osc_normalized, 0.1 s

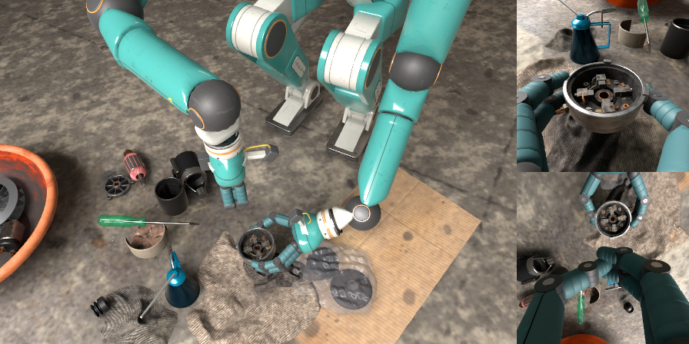R 502 43 246, -6 2 -100, 77 64 -4, 0, tips 0 1 139, 12 2 143, -12 4 142. L 497 79 77, 58 -72 -39, -79 -62 -3, 73, tips 0 47 145, 12 -44 147, -12 -42 147. Camera 828 325 846, -51 -36 -78, -54 84 -4

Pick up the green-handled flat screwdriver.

[0.000, 0.000, 0.000, 0.000, 0.000, 0.000, 1.00, 0.000, 0.006, 0.004, 0.000, -0.009, 0.003, 0.000, -0.007, 0.006, 0.000, 0.000, 0.000, 0.000, 0.000, 0.000, 0.08, 0.000, 0.000, 0.000, 0.000, 0.000, 0.000, 0.000, 0.000, 0.000]
